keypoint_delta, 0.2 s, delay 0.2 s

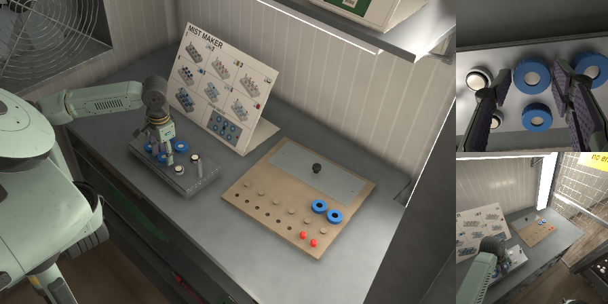R -201 1010 986, 0 100 0, -62 0 78, 50. Camera 1074, 0 71 70, 100 0 0

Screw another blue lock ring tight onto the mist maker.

R500500500527501550474501450
